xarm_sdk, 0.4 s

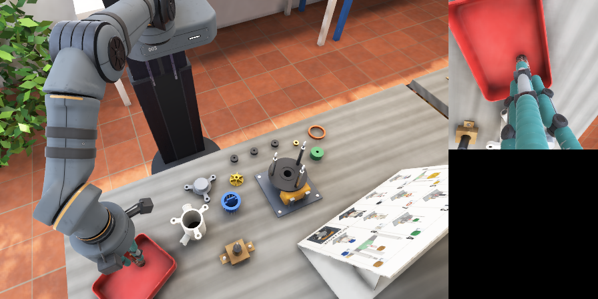R 645 -249 921, 0 -1 -100, -50 -86 0, 20. Base. Camera 894 -88 1581, -55 20 -81, 39 92 -4
arm.set_servo_cartesian([644.6, -249.4, 921.1, 179.8, -0.3, -30.2])
arm.set_gripper_position(131)
base.move(0.0, 0.0, 0.0)

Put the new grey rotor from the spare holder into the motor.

arm.set_servo_cartesian([660.1, -197.1, 970.6, 179.8, -0.2, -30.1])
base.move(0.0, -0.1, 0.0)
